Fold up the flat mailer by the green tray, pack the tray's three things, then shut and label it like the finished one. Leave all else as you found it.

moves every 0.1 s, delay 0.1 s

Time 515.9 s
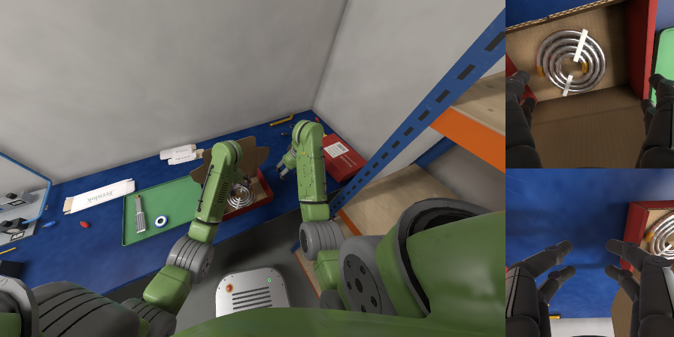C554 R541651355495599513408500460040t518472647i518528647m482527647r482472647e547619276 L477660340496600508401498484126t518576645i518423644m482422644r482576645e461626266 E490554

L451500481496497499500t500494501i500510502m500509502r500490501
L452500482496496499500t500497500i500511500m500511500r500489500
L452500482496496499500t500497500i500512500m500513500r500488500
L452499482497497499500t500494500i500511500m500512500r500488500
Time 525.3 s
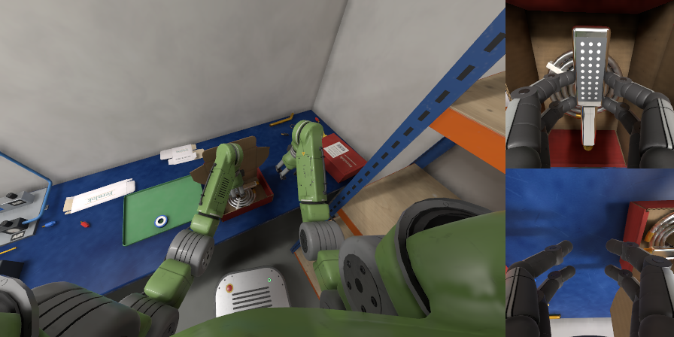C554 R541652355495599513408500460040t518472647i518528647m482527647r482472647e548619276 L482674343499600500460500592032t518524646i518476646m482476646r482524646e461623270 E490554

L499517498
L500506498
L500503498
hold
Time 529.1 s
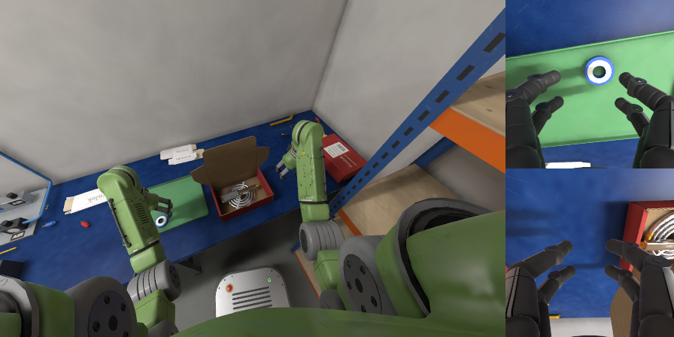C554 R542652356495599513408500460040t518472647i518528647m482527647r482472647e548619276 L402671313500600500403500477069t518543646i518457647m482457646r482543646e441630251 E490554

L496508497
hold
Le504483495
hold
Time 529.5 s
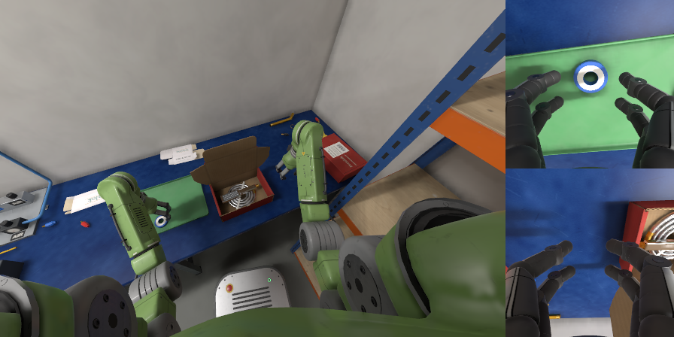C554 R542652356495599513408500460040t518472647i518528647m482527647r482472647e548619276 L401673312500600500403500476069t518543646i518457647m482457646r482543646e441631250 E490554

hold
hold
L501499499
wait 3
L499516499t500494500i500506500m500506500r500494500
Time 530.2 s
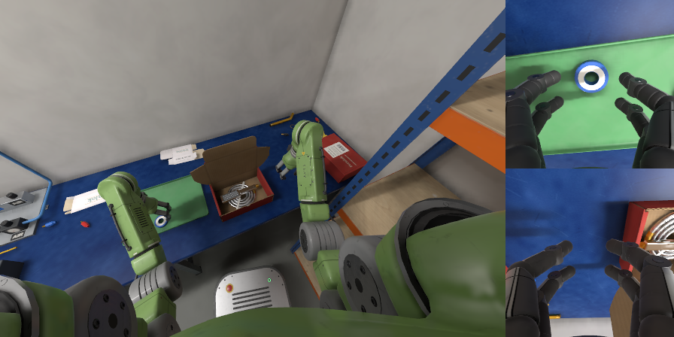C554 R542652356495599513408500460040t518472647i518528647m482527647r482472647e548619276 L401673312500600500403500476069t518543646i518457647m482457646r482543646e441631250 E490554

L498530499t500489500i500511500m500512500r500488500
L499527499t500488500i500512500m500512500r500488500
L500516499t500488500i500512500m500512500r500488500
L500508499t500488500i500512500m500512500r500488500
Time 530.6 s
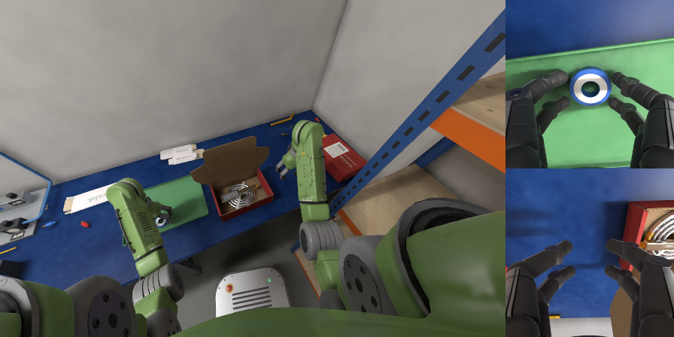C554 R542652356495599513408500460040t518472647i518528647m482527647r482472647e548619276 L401683312500600499403500476045t518530647i518469647m482469646r482531646e442636249 E490554

Lt500488500i500512500m500512500r500488500
Lt500499500i500503500m500501500r500498500
Lt500496497i500510497m500508497r500493497
Lt500491496i500516495m500514495r500486495
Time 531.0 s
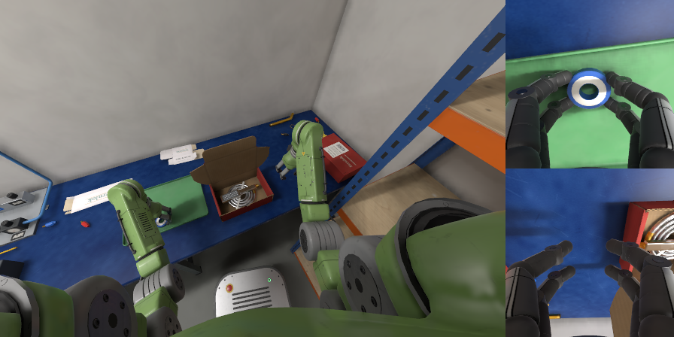C554 R541652356495599513408500460040t518472647i518528647m482527647r482472647e548619277 L400683313500600500403500476039t518526647i518471647m482473647r482527647e441636249 E490554

Lt500489496i500518495m500516495r500484495
hold
Li500516496
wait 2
L500494498
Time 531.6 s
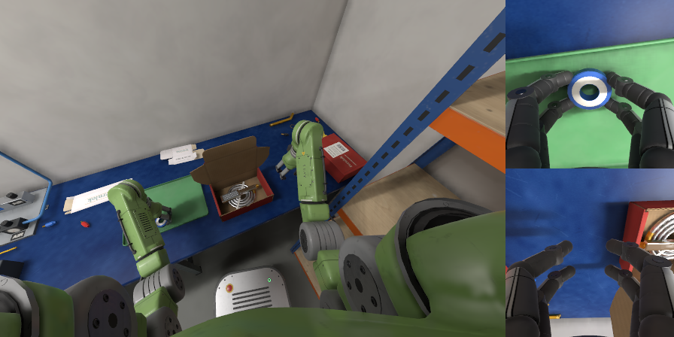C554 R542652356495599513408500460040t518472647i518528647m482527647r482472647e548619276 L401684313500600500403500476037t519525646i518472646m482474646r482527646e442636249 E490554

L502485499
L509471502501500501500
L519461504501499501500
L531464507502498501500
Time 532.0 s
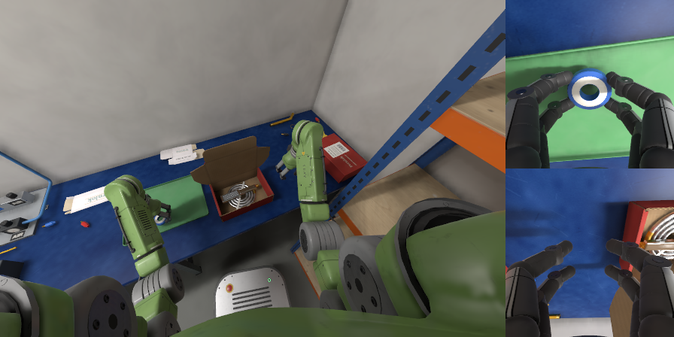C554 R542652356495599513408500460040t518472647i518528647m482527647r482472647e548619276 L405673313499600501403499475037t519525646i518473646m482474646r482527646e443632249 E491554

L540474511504497501500
L544480512504496501500
L546483512504496501500
L547487513504496500500
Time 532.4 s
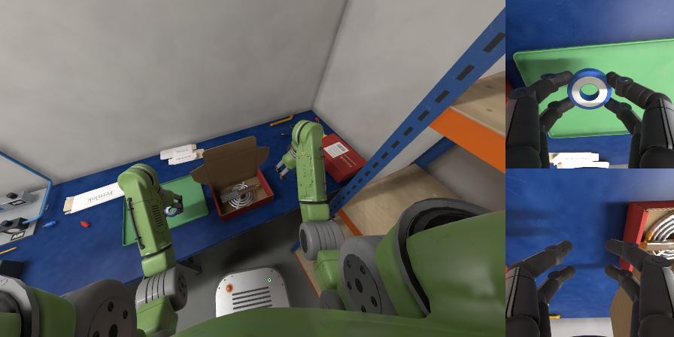C554 R542652356495599513408500460040t518472647i518528647m482527647r482472647e548619276 L423663319496600507405498470037t519526646i518473646m482474646r482527646e447631247 E490554

L548490512504496500500
L548494512503496500500
L548498511501497499500
L549500511501497499500
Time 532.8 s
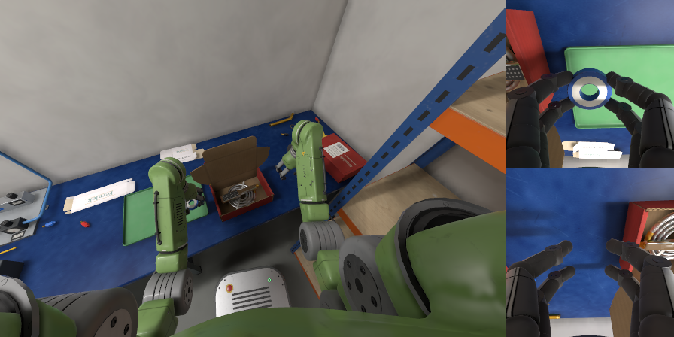C554 R542652356495599513408500460040t518472647i518528647m482527647r482472647e548619276 L441660324495599510406499465037t519525646i518473646m482474646r482527646e450632248 E490554

L549500511501497499500
L548500511501497500500
L548500511500497500500
L549499512
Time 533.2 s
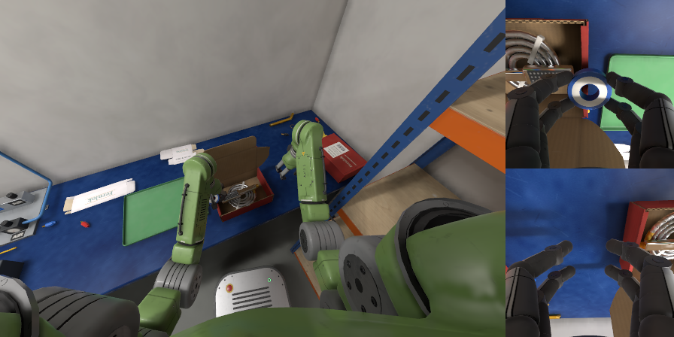C554 R542652356495599513408500460040t518472647i518528647m482527647r482472647e548619276 L465661330494599510408498460037t519525646i518473646m482474646r482527646e456632255 E490554

L548499512501499499500
L548499511
L548499511
L548499511
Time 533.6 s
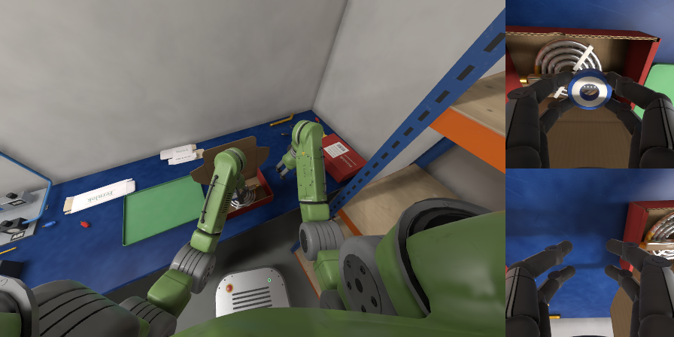C554 R541652356495599513408500460040t518472647i518528647m482527647r482472647e548619276 L484661334493599511409498459037t519526646i518473646m482474646r482527646e461632262 E490554

L544499510
L527499506
hold
L499499499
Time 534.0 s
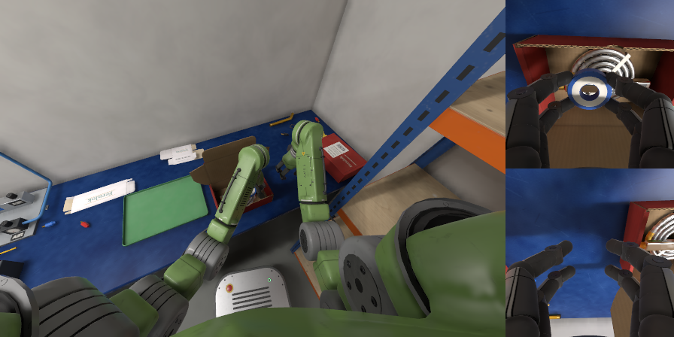C554 R541652355495599513408500460040t518472647i518528647m482527647r482472647e547619276 L499661338493599511409498459037t519525646i518473646m482474646r482527646e469630269 E490554

hold
hold
hold
L499500499
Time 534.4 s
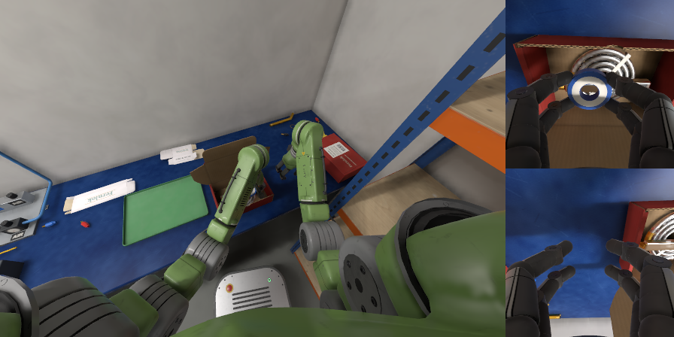C554 R542652356495599513408500460040t518472647i518528647m482527647r482472647e548619276 L499661338494599511409499459037t519526646i518473646m482474646r482527646e470630269 E491554

hold
hold
hold
L498514499494500497500
L498529500490500495500
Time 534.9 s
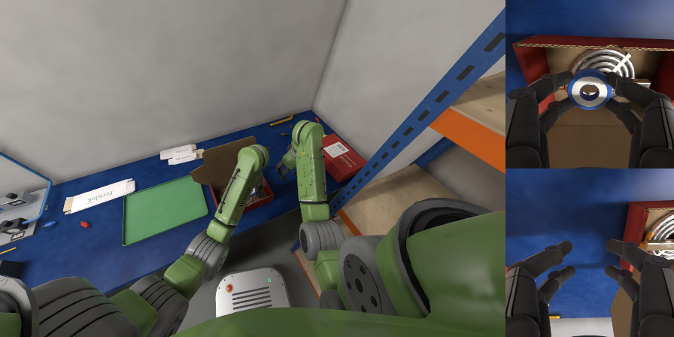C554 R541652356495599513408500460040t518472647i518528647m482527647r482472647e547619276 L499661338494599511409499459037t519526646i518473646m482474646r482527646e470630269 E490554

L498538501492500496500
L499539500
L499529499
L500517498
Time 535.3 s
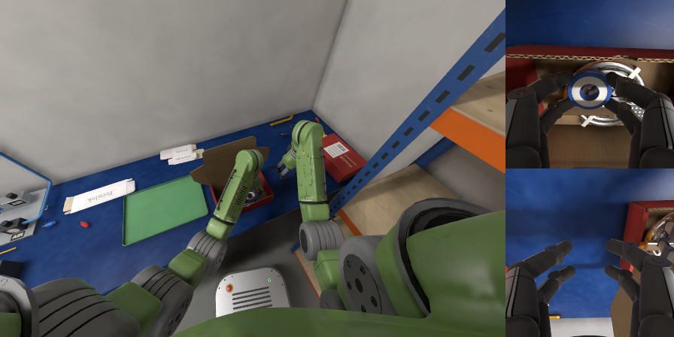C554 R541652355495599513408500460040t518472647i518528647m482527647r482472647e547619276 L499678338499600499409499459037t519526646i518473646m482474646r482527646e468635270 E490554

L500507498
L499502498500500500500
hold
hold
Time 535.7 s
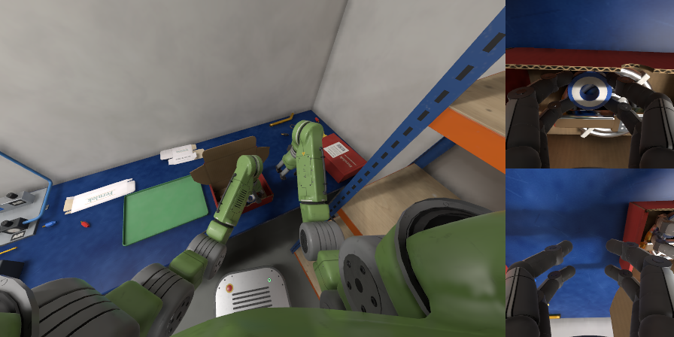C554 R541652356495599513408500460040t518472647i518528647m482527647r482472647e548619276 L499680338499600500409499459037t519526646i518473646m482474646r482527646e468635270 E490554

Lt500495499i500508498m500507498r500492498
L499501498t500499500i500501500m500500501r500499500
Lt500501500i500499500m500499500r500501500
L499500499t500502500i500499500m500498500r500502500
L499495499t500502500i500498500m500498500r500502500
L499486498t500503500i500497500m500497500r500503500
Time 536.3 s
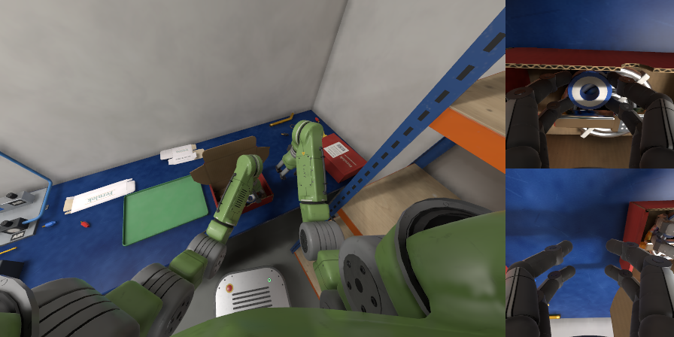C554 R541652356495599513408500460040t518472647i518528647m482527647r482472647e548619276 L499680338499600500409499459041t519528646i518471646m482472646r482529646e468635270 E490554

L499470498504500502500t500507500i500493500m500493500r500507500
L498458497508501503500t500507500i500494500r500506500
L490455495509503503500m500494500
L480460492507504503500
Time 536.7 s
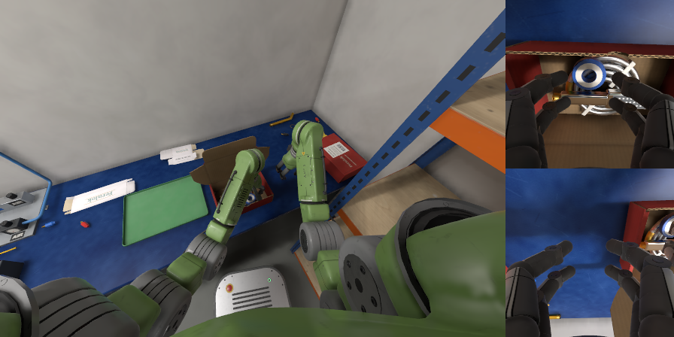C554 R541652355495599513408500460040t518472647i518528647m482527647r482472647e547619276 L497664337496599509408500461054t519535646i518465646m482466646r482535646e468633268 E490554

L468468489506506503500
L460475487505508503500
L456479486504509502500
L459481487503508502500
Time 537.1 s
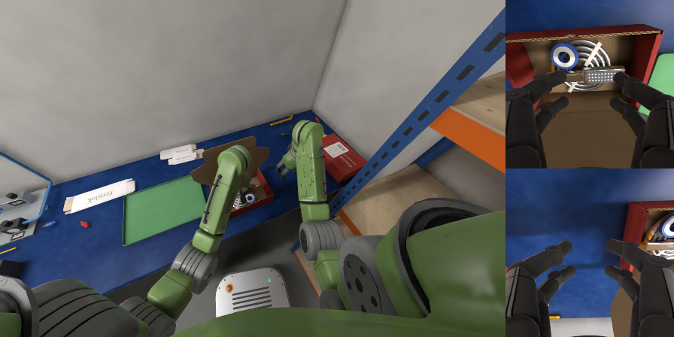C554 R542652356495599513408500460040t518472647i518528647m482527647r482472647e548619276 L481652333495598518404501471055t519536646i518464646m482464646r482535646e461630259 E490554

L475488492502505502500
L491495497
hold
hold
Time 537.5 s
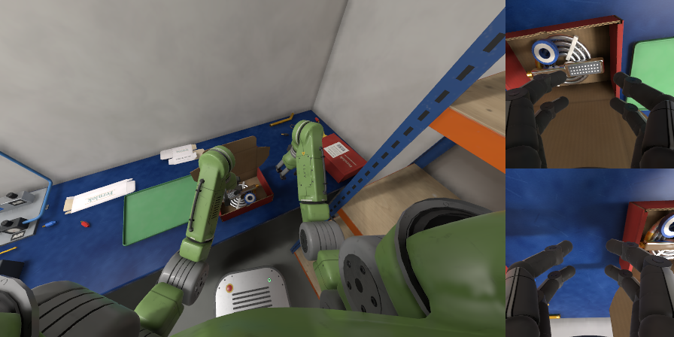C554 R542652356495599513408500460040t518472647i518528647m482527647r482472647e548619276 L475649331495598520403500476055t519536646i518464646m482464646r482536646e458628256 E491554

hold
hold
B497497503
B489488511
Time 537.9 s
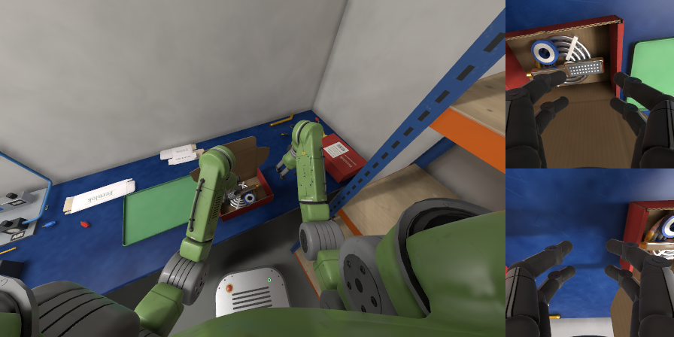C554 R542652355495599513408500460040t518472647i518528647m482527647r482472647e548619276 L475649331494598520403499476055t519536646i518464646m482464646r482536646e459628256 E490554

B478477522
L504498496 B469468530
B466464533
B468467531
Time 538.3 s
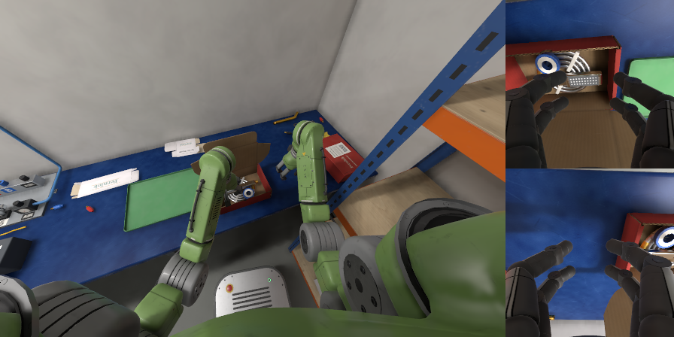C554 R542651355495599513408500460040t518472647i518528647m482527647r482472647e548619275 L476649330494598520403499476055t519536646i518464646m482464646r482536646e459628255 E491554

B475475524
B487487513
hold
hold
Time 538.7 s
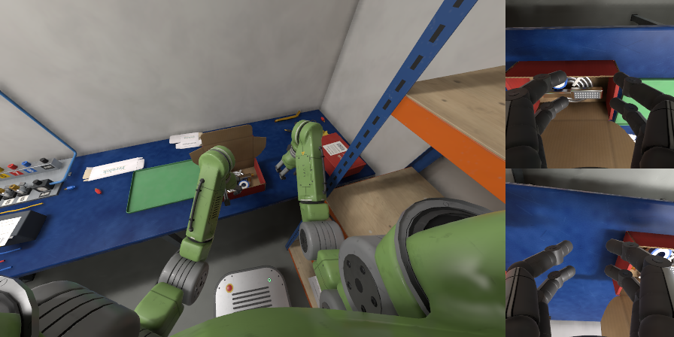C553 R540651357494599513408500460040t518472647i518528647m482527647r482472647e545619279 L473649332494598521403499475055t519536646i518464646m482464646r482536646e455628258 E490554

hold
hold
hold
hold
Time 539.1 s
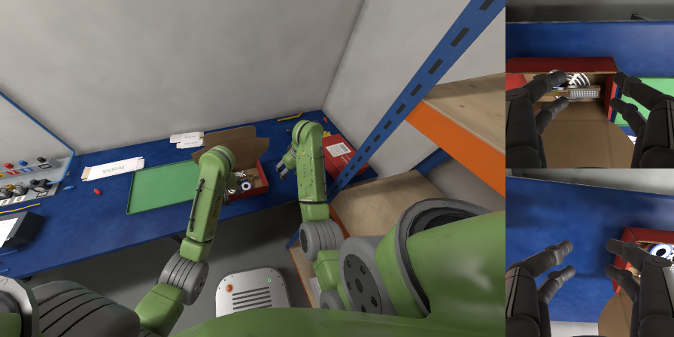C554 R542652355495599513408500460040t518472647i518528647m482527647r482472647e548619276 L475649331494598520403499476055t519536646i518464646m482464646r482536646e459628255 E491554

hold
hold
hold
R498498500500499500500 L497499500500501500500
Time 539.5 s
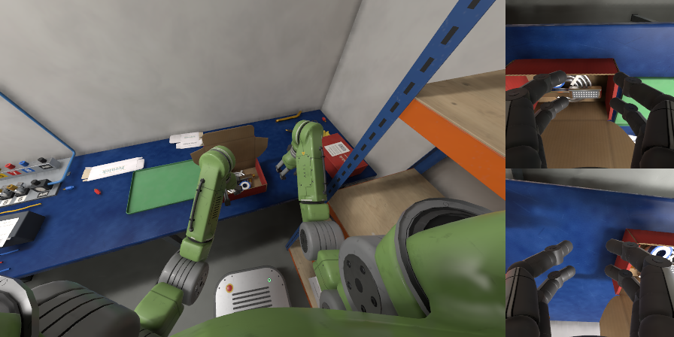C554 R541652356495599513408500460040t518472647i518528647m482527647r482472647e547619276 L475649331494598520403499476055t519536646i518464646m482464646r482536646e458628256 E490554

R497492502501493500500 L489493501500508500500t500495500i500505500m500505500r500495500
R496486506501486501500 L479488504500515500500
R495484508501483501500 L474486506500518500500
R494484509501483501500 L473486507500519500500t500496500i500505500m500504500r500496500
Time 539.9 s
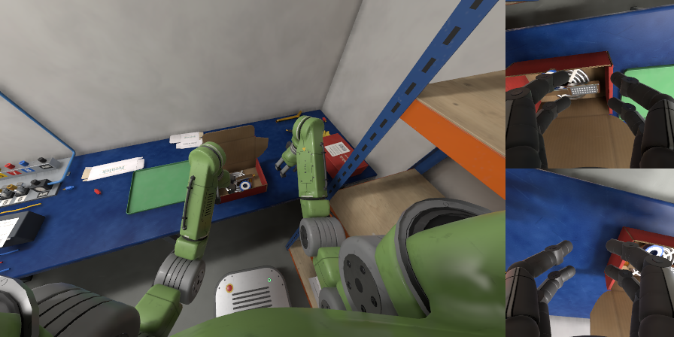C554 R540647359492599512417500445040t518472647i518528647m482528647r482472647e547615280 L467645333498598520400499494047t519531646i518468646m482468646r482531646e456625257 E490554

R493484509501483501500 L472487507500519500500t500499500i500502500m500501500r500498500
R494484509501483501500 L473486507500518500500t500495499i500508499m500507499r500493499
R494483509501483502500 L473486507500518500500t499500500i500501500m500500501r500500501
R494483509502483502500 L473486506501518501500t500496499i500506499m500506499r500494499
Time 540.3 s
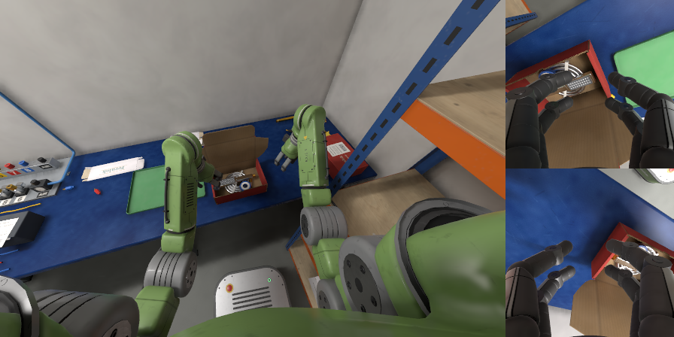C554 R538641362487599511431499427040t518472647i518528647m482528647r482472647e548610283 L458640336504598520402500519039t519528646i518473646m482472646r482527646e453621258 E490554

R494484510502483501500 L474486506501518501500t500500501i500498501m500499501r500501501
R493485511501483501500 L475486507500519500500
R492486512501483502500 L476487509500519500500
R492487513501483502500 L478487511501518500500i500499500r500501500
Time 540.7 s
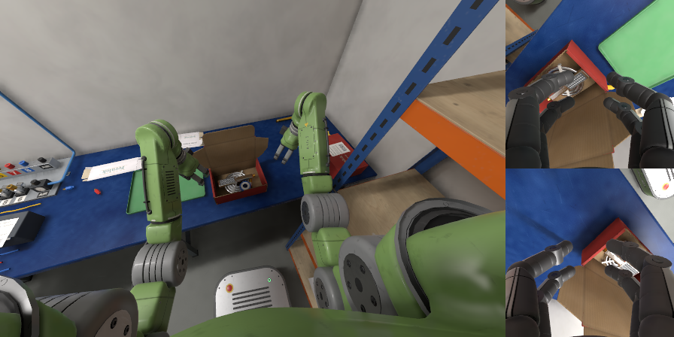C554 R534635367483598508453499412040t518472647i518528647m482528647r482472647e547604290 L446634340509598518411500546039t518528647i518473647m482472646r482527647e449613262 E490554

R492488514501483502500 L481488514501518499500
R491488516501483503500 L484489517502518499500
R490489518502483503500 L488490520502518499500
R489491519502484503500 L491491522502518498500
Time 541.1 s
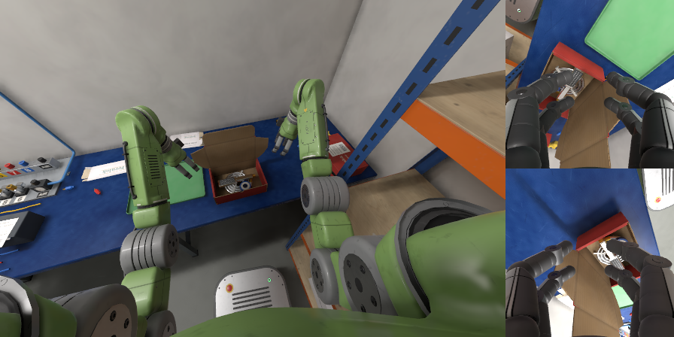C554 R530629375477597504481499402040t518472647i518528647m482528647r482472647e547595300 L438629348517597516430501571039t518528647i518472647m482472647r482528647e443604271 E490554

R488492520501484504500 L494491524503518497500
R488493522501483504500 L497492526503518497500
R488493523501484504500 L498493527503518497500
R488493523501484504500 L498493528504517497500
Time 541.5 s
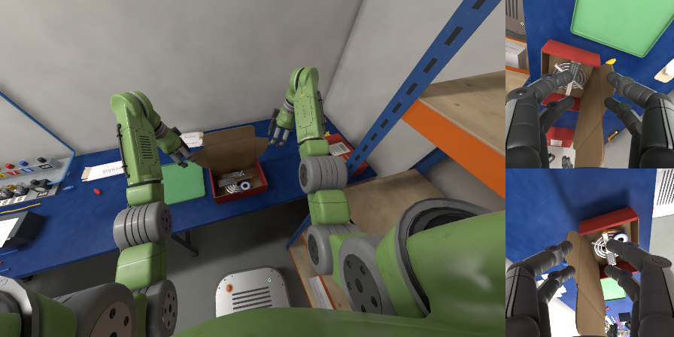C554 R525627384472596498503499400040t518472647i518528647m482528647r482472647e546589309 L437627358524596513449501586039t518528647i518472647m482472647r482528647e440599280 E490554

R488493522501484504500 L498493528504517497500
R489493520501485504500e497482528 L499493525503517497500
R494495512501491503500 L500495515502510498500
R498498503 L500497504
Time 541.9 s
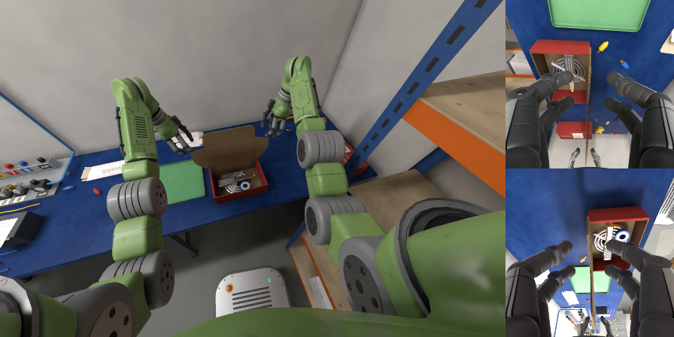C554 R520623393467594491527500404040t518472647i518528647m482528647r482472647e545578322 L436623369532594509473500596039t518528647i518472647m482472647r482528647e435589293 E490554

L501498498501500500500
R501499496501500500500
hold
hold
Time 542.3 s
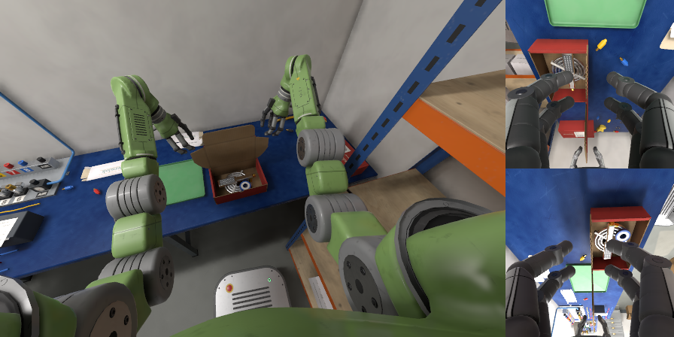C554 R520623393467594491527501404040t518472647i518528647m482528647r482472647e545578323 L436623370532594510473499596039t518528647i518472647m482472647r482528647e435590293 E490554

hold
Le500487496
Re500501502 L500499498e501486497
hold
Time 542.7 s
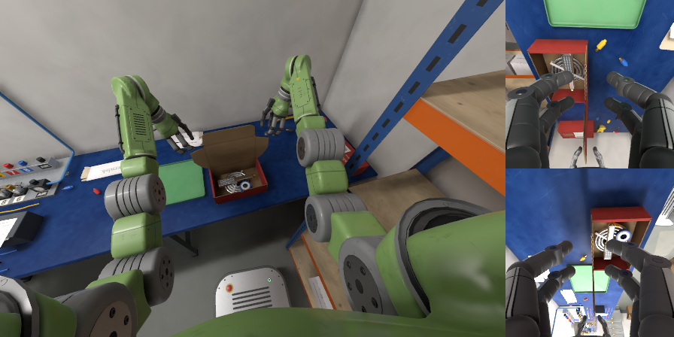C554 R520624393467594491527500404040t518472647i518528647m482528647r482472647e545580322 L436624370532594510473499596039t518528647i518472647m482472647r482528647e436588292 E490554

R498506497t500505500i500495500m500495500r500505500 L503506498t500494500i500505500m500505500r500495500
R493519495 L507521498
R489528495t500505500i500495500m500495500r500505500 L510530500t500494500i500505500m500505500r500495500
R488531494t500505500i500494500m500494500r500505500 L511532500501499499500t500494500i500505500m500505500r500495500
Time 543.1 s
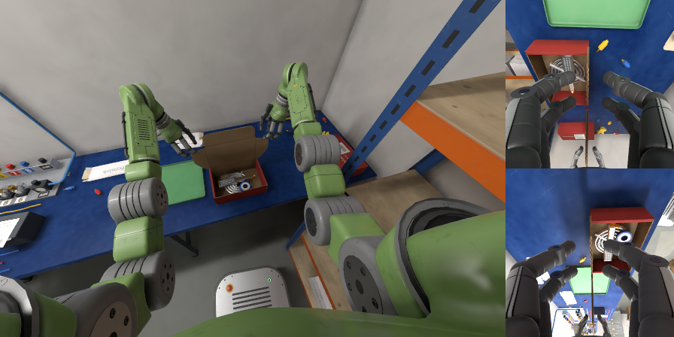C554 R518630393467594491527500404032t518476647i518524647m482524647r482476647e544583322 L438630370532594510473499596031t518523647i518476647m482476647r482524647e436591292 E490554

R492523495501499500500t500505500i500495500m500495500r500505500 L509524499t500494500i500505500m500505500r500495500
R497511496t500505500i500494500m500494500r500505500 L505511498t500494500i500505500m500505500r500495500
Rt500505500i500494500m500494500r500505500 Lt500494500i500505500m500505500r500495500
Rt500505500i500494500m500494500r500505500 L500498498t500494500i500505500m500505500r500495500
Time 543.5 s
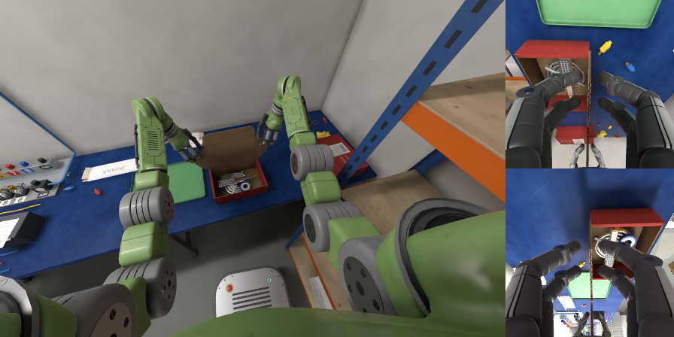C554 R515639391467594492528501404018t518483647i518517647m482517647r482482647e543591320 L441639370533594511472499596017t518515647i518482647m482482647r482518647e438598290 E490554

Rt500505500i500494500m500494500r500505500 Lt500494500i500505500m500505500r500495500
R500499499t500505500i500494500m500494500r500505500 Lt500494500i500505500m500505500r500495500
Rt500505500i500494500m500494500r500505500 Lt500494500i500505500m500505500r500495500
Rt500505500i500494500m500494500r500506500 Lt500495500i500505500m500505500r500495500
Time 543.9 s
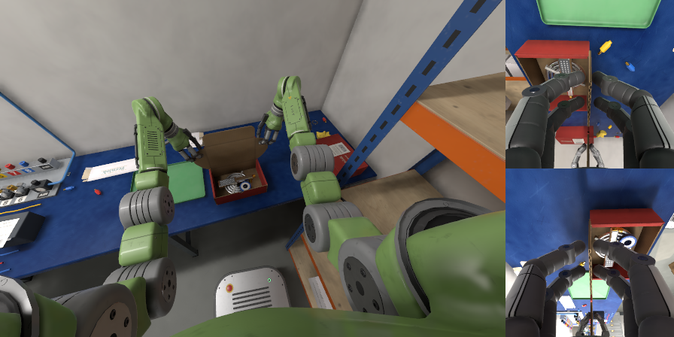C554 R515639391467594492528501404005t518489647i518510647m482510647r482488647e542591320 L441639370533594511472499596004t518507647i518488647m482487647r482512647e438598290 E490554

R501499497500505500500t500505500i500494500m500494500r500506500 L501499497500496500500i500505500m500505500r500495500
R501499494500512501500t500505500m500499500r500506500 L502499494500488500500t500500499i500503500m500505500r500495500
R501499491500518501500t500504498i500495497m500494497r500504498 L503500492500482500500i500500499m500506500r500495500
R501499490500520500500t500510495i500486493m500484492r500512494 L504500492500481500500t500493497i500506497m500505497r500495497
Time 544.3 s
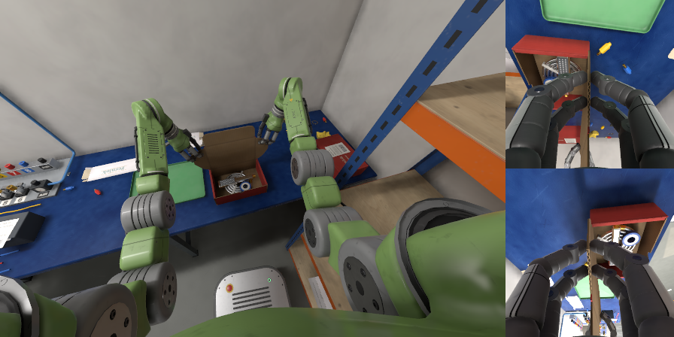C554 R515638390466594497512501401000t518492648i518507648m482509648r482493647e543596316 L442639369531594516458499591001t518508647i518491647m482491648r482507647e439602286 E491554

R500500491500519500500t500516491i500478487m500475486r500520488 L504500492500481500500t500486494i500515493m500514493r500488493
R499499492500519501500t500518490i500476487m500473485r500522488 L504500493500480499500t500480490i500523488m500522487r500480488
R499499492499519501500i500477487r500521488 L505499493500480499500t500480489i500524487m500525486r500479488
R498499491499520500500 L506499493500481500500t500480490i500523488r500480489
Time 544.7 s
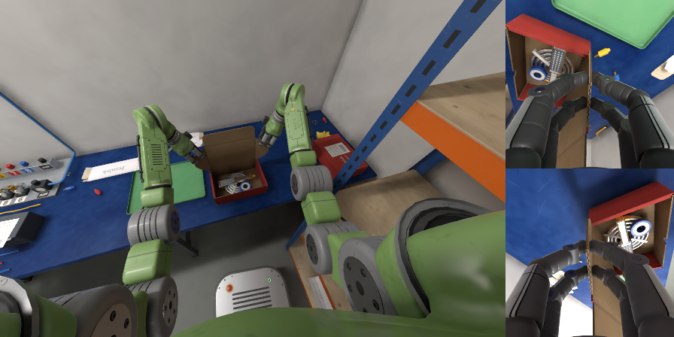C554 R515639387466594507483501401000t518492647i518505646m482507647r482494646e543604309 L443639366525594524433499574000t518506647i518493646m482492646r482505645e442608280 E490554

R498498491500520500500 L506499494500481500500t500481490i500522488m500524487
R497499492500519501500 L506499494500481499500
R497499492500519501500 L507499495500481499500
R496499492500519500500 L507499496500480499500
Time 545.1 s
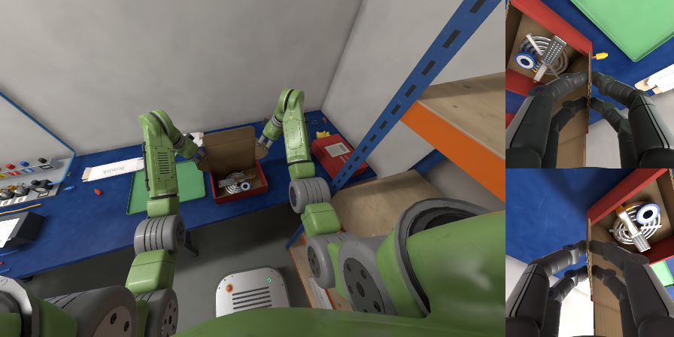C554 R514639384469594517455501411000t518492647i518505646m482507647r482494646e542610303 L445639364517594530415499552000t519506647i518493646m482492646r482505645e445613276 E490554

R495499493499519500500 L507499496500480499500
R495499494499519500500 L508499497500481499500
R495499494499519501500 L508499498500481499500
R494499494500519501500 L508499498500481500500
